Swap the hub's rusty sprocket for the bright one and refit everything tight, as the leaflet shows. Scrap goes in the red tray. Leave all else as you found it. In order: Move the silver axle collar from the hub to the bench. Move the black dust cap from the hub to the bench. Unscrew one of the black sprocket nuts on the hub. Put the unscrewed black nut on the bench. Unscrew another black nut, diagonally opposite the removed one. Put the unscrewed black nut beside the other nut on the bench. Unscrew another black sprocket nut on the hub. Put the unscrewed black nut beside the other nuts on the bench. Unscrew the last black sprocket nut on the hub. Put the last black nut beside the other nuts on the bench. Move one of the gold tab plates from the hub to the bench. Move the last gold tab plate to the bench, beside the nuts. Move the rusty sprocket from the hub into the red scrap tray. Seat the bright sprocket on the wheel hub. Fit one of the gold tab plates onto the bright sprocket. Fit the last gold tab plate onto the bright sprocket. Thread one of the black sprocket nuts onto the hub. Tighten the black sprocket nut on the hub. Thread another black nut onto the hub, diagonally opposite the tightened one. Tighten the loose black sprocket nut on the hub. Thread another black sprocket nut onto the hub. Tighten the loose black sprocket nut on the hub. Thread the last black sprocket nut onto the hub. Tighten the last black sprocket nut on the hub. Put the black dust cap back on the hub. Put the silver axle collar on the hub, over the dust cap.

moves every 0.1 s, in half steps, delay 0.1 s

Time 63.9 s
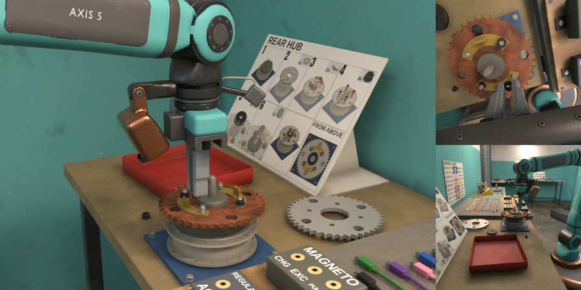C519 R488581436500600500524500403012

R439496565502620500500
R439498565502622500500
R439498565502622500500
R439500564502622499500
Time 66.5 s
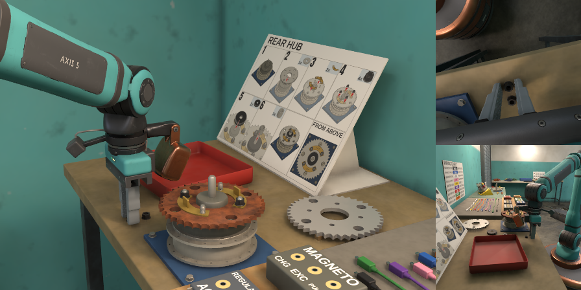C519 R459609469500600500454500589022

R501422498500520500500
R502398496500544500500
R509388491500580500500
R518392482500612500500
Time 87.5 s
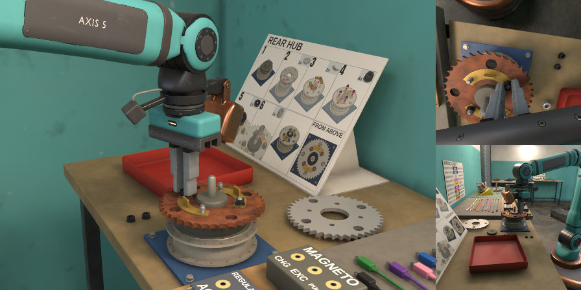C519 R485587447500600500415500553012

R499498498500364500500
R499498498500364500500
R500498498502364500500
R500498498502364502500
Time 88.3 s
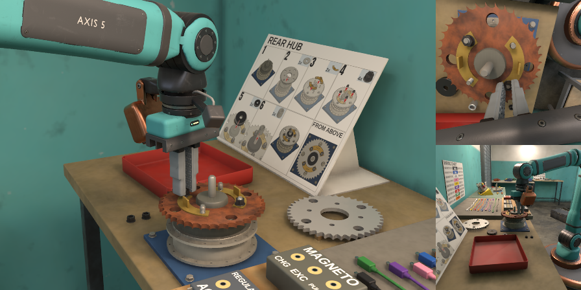C519 R484587447500600500447500415012

R500496500500364500500
R500494500500364500500
R500492500500364500500
R500492500500370500500
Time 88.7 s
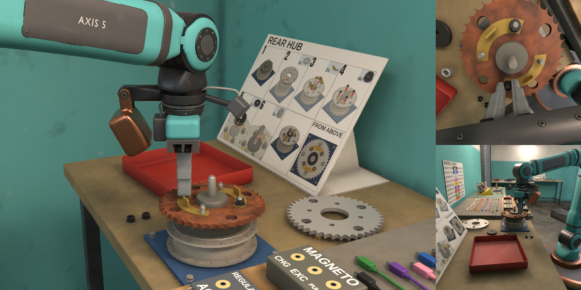C519 R484587447499600500512500401012

R500492500501406498500
hold
hold
hold
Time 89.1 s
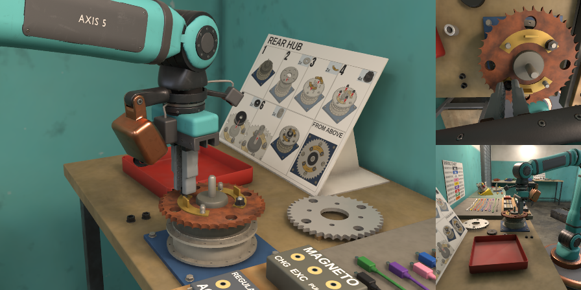C519 R484586447500600500566500425012

hold
R499488499
R500478500500506500500
R496468507500538500500
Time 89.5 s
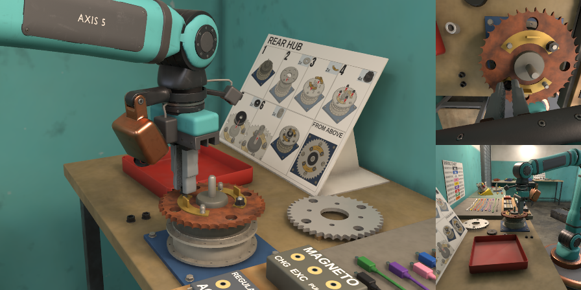C519 R484585447500600500566500425012

R490464518500574500500
R482474535500606500500
R475484548502620501500
R472494560502626501500
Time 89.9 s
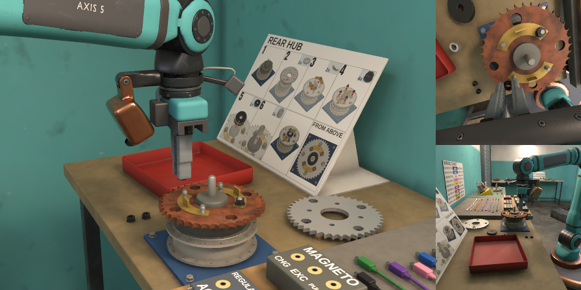C519 R482580452500600499522499402012

R469498563502630500500
R467498563502630500500
R469500561502630500500
R469504557502630499500
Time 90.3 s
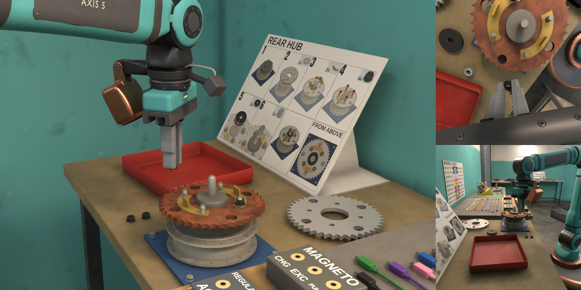C519 R477580462500600500450500413012

R473510553500630500500
R475514548500632500500
R479522542500634500500
R480530537503636499500
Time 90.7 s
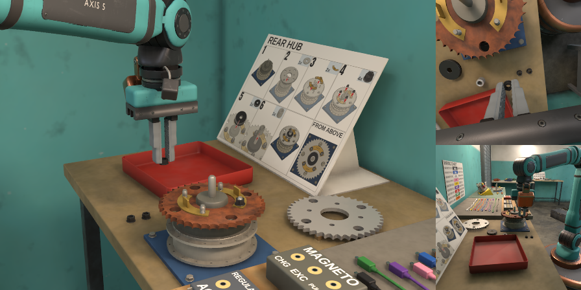C519 R473583471500600499404500472012

R485538529502638499500
R488546525502640498500
R490552517500640500500
R493558511500640500500
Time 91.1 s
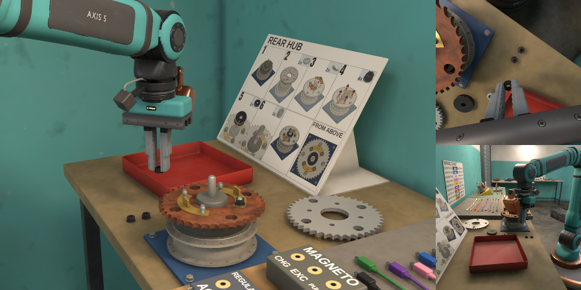C519 R471590476500600500413500549012

R496570505500620500500
R497582503502582499500
R497582500501544498500
R498568499
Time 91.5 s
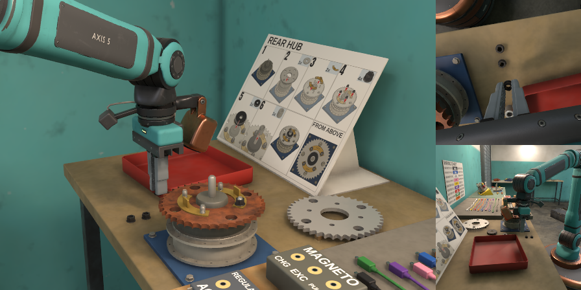C519 R471603477500600500452500587012

R497544496
hold
R499506497500500500510
hold
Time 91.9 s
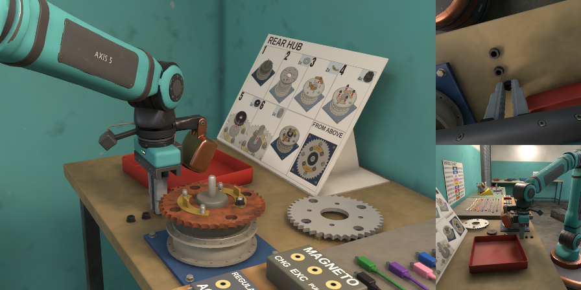C519 R470609477500600500454500589023

hold
hold
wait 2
R499478497
R499452497500504500500
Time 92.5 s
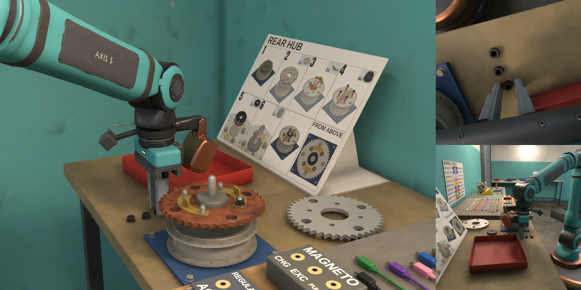C519 R471609477500600500454500589022

R502406496500524500500
R505370491500552500500
R520352476500590500500
R538360457500620500500
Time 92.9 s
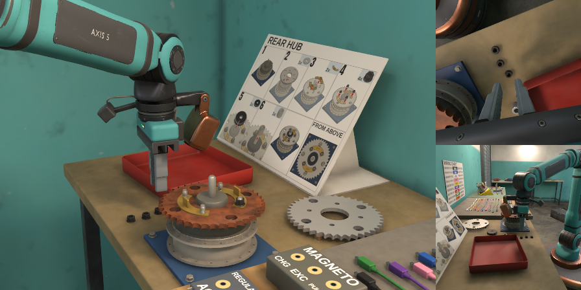C519 R472591476500600500476500597022

R567388430500640500500
R588418407500646500495
R606452385500644500500
R616478375498638501500
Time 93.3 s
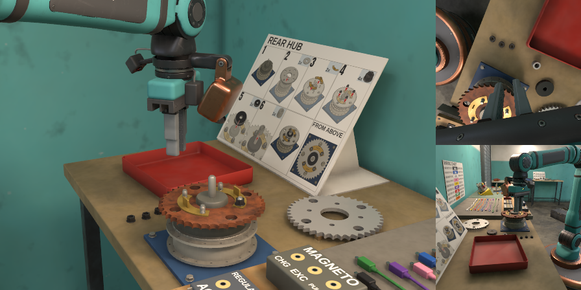C519 R484575463500600501554500584017

R618500373497636499500
R613516378497632500500
R586542406498618499500
R554560439498598499500
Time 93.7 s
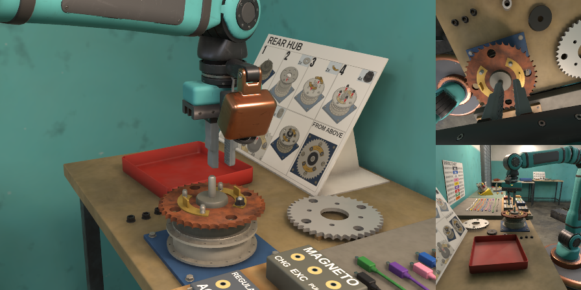C519 R503577444499600501597501525017

R524564469499564498500
R510552487
R502530494
hold
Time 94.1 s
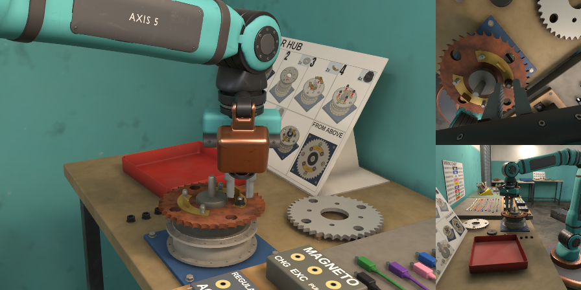C519 R506586440500600500600500497017

hold
hold
hold
R500498500500456500483
R500498500500410500500
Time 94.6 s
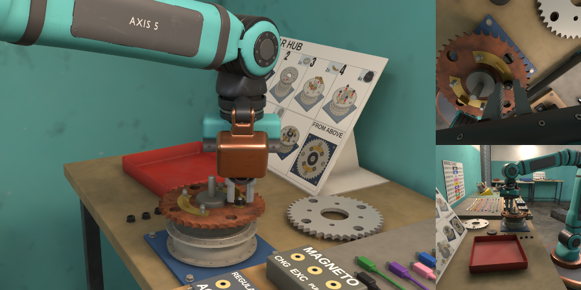C519 R506587440500600500600500501016

R500498498500374500500
R500498498500362500500
R501498498500360500500
R500498500500360500500
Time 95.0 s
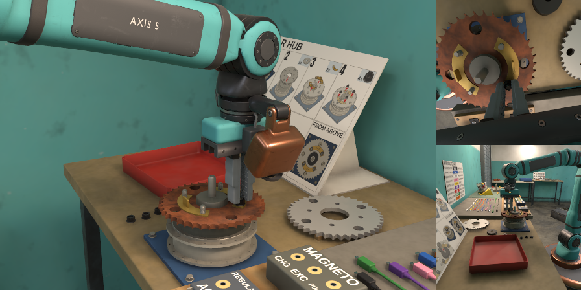C519 R506587440500600500573500568012

R500498500501360499500
R500498500502360499500
R500500500502360499500
R500500500502360500500
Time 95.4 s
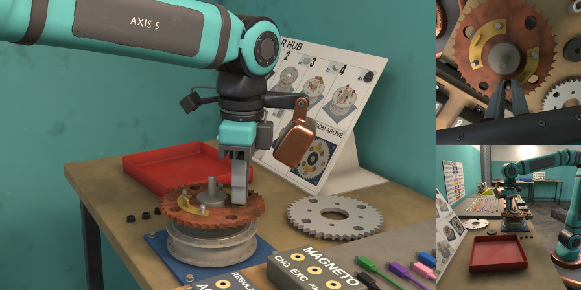C519 R506587440500600499502501600012

R500500500502358500500
R500500500502358500500
R500500500502360501500
R500500500501360498500
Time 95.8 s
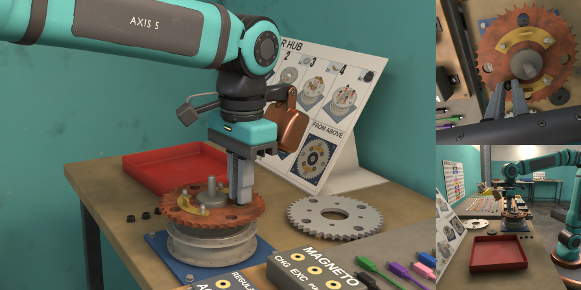C519 R506587440500600500429500570012

R500500500501360499500
R500500500502360499500
R500500500501360502500
R500500500500360502500
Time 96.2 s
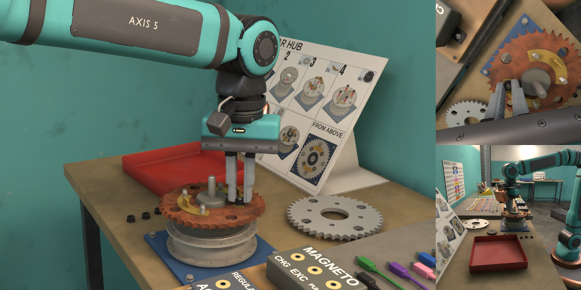C519 R506587440500600500400500498012

R500500500500358500500
R500500500500358500500
R500500500500358500500
R500500500500360500500
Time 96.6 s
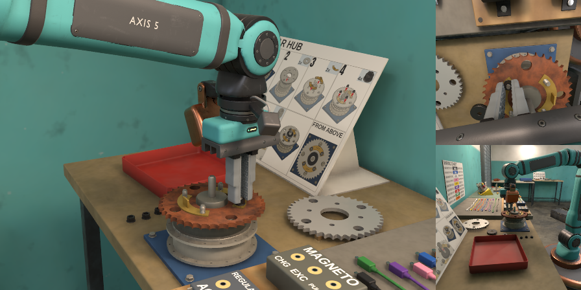C519 R506587440500600500433500426012

R500500500500360500500
R500500500500360500500
R500500500500360500500
R500500500500360500500
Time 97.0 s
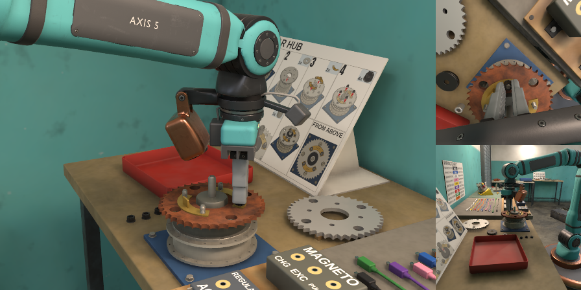C519 R506587440500600500506500400012

R500500500500388500500
R500500500500430500500
hold
hold
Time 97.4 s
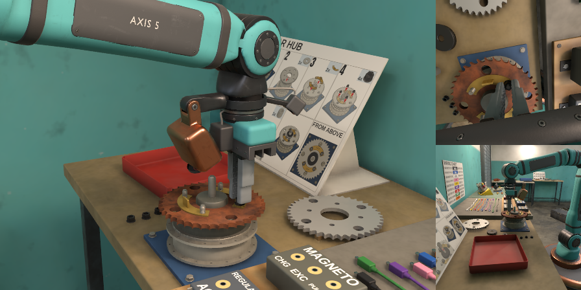C519 R506587440500600500553500415012

hold
hold
R498498499
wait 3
R498498499500546500510
R498498499500592500506
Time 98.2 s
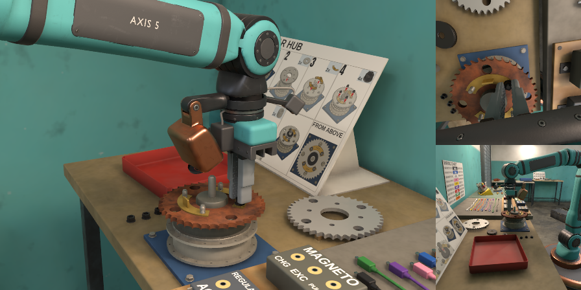C519 R506587440500600500550500414020

R498498499500630500500
R499498497500642500500
R500498498500644500500
R500498498502644500500
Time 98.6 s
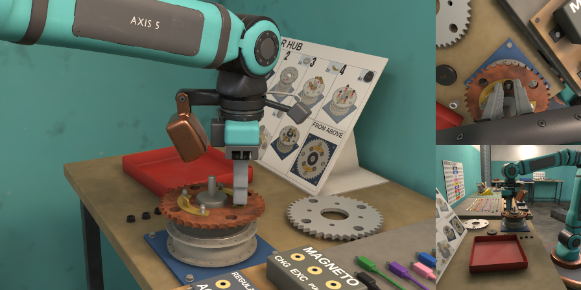C519 R506587440500600500476499403018

R500498500502644500500
R497498499502644499500
R499498498500644500500
R498498499500644500500
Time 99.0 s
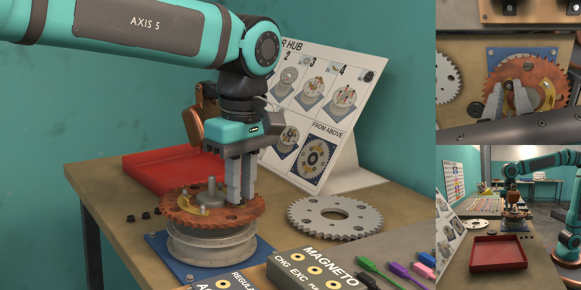C519 R506587440500600500412500452018

R499498497500644500500
R499498498501644498500
R498498498500644498500
R498498498500644498500
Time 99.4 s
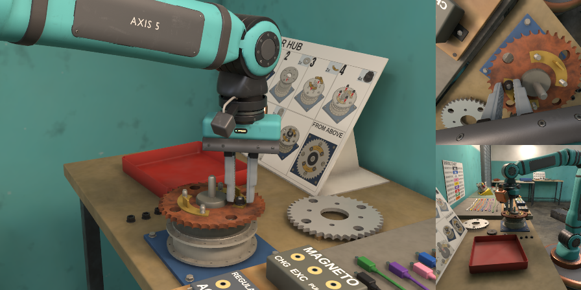C519 R506587440500600500403500523018

R497498499500644500500
R499498498500644500500
R499496499500644500500
R500496500500644500500
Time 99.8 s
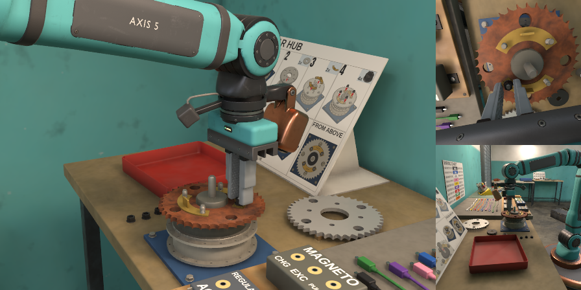C519 R506587440500600500460500592018

R498498499500644500500
R498498500500644500500
R498498498500644500500
R500498498500644500500
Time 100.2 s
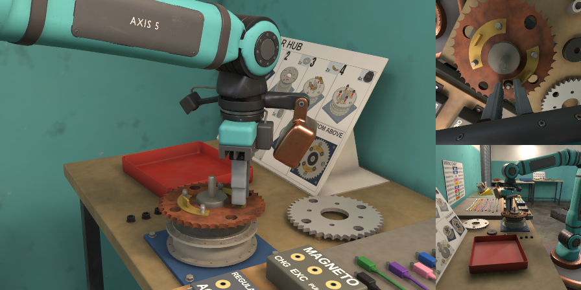C519 R506587440500600500541500591018

R499498498500644500500
R499500498500644500500
R499500499500642500500
R498500499498608499500
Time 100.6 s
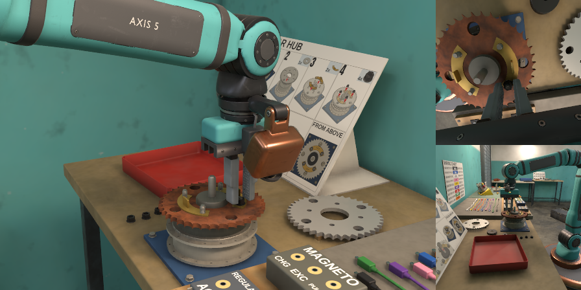C519 R506587440500600500595500531018

R498498499498562499500
hold
hold
hold
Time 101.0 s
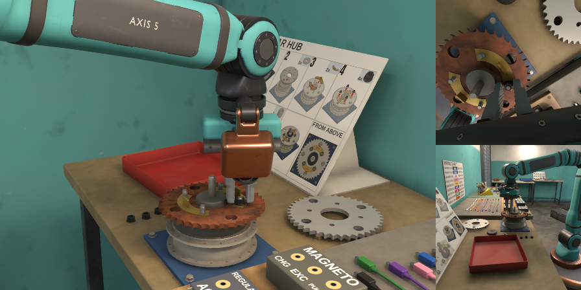C519 R506587440500600499600500504018

hold
R500498498500454502482
R500498498500408502500
R500498498500370502500
R500498498502358500500
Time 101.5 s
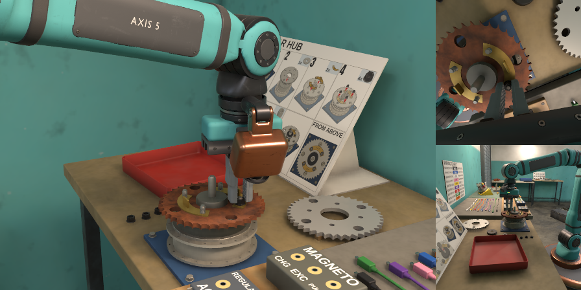C519 R506587440500600499591501542012

R500498500503356499500
R500498500501354498500
R500498500502354499500
R500498500502354499500
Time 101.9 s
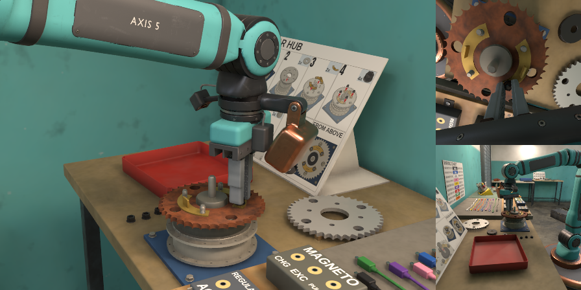C519 R506587440500600499530501595012

R500498500502356499500
R500498500502356500500
R500498500502354500500
R500498500502354501500
